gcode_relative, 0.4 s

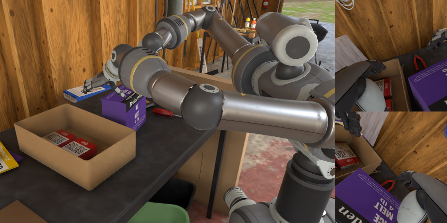R 659 -360 1001, 4 0 -100, 86 -50 4, 81, tips 12 -25 94, 18 108 91, 3 108 93, -11 108 91, -24 101 75. L 726 -241 1017, -15 -33 -93, -87 49 -3, 81, tips 12 23 96, 18 -105 94, 3 -106 93, -11 -108 90, -25 -103 72. Camera 725 610 1366, -22 -87 -44, -97 22 6

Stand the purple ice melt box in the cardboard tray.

T1 G91 G1 X-28.8 Y-53.2 Z-1.9 A9.4 B-5.2 C-1.2 S80.6
T1 M100 (thumb) 1.6 -1.4 -1.5
T1 M100 (index) 0.1 1.2 -1.3
T1 M100 (little) -0.9 1.1 -0.8
T2 G91 G1 X-18.4 Y-38.2 Z-11.9 A-0.1 B-0.4 C-0.5 S80.6
T2 M100 (thumb) -0.1 -0.5 0.1
T2 M100 (index) -0.9 0.5 1.4
T2 M100 (middle) 0.0 0.6 1.1
